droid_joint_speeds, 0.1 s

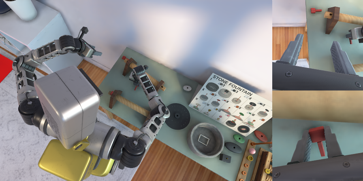R joints 51 17 -65 71 -128 87 48, 492 -92 25, 1 1 -100, -3 -100 -1, 25. L joints 65 50 -48 119 -112 87 37, 479 165 318, 50 -28 -82, -39 -92 7, 52. Torso joints 440. Base. Camera 47 -218 1141, 33 10 -94, 36 -93 3

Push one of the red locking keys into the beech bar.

[0.05, 0.45, 0.25, 0.71, 0.30, 0.06, -0.24, 1.00, -0.01, 0.01, 0.00, 0.00, 0.01, -0.01, -0.01, 0.53, 0.000, 0.000, 0.000, 0.00]
